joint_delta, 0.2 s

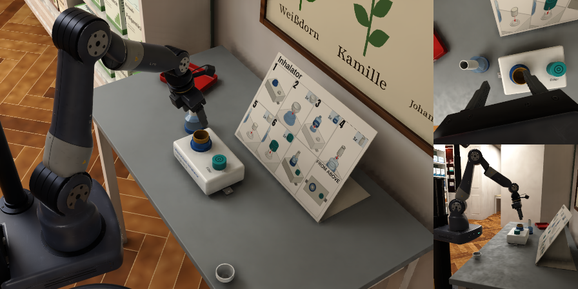R joints -29 26 96 -6 41 -162, 473 214 156, 28 8 -96, 26 -96 0, 76. Torso joints 502. Camera 53 -981 1217, 28 68 -68, 93 -38 0

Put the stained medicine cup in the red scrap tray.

R528459580482418494500
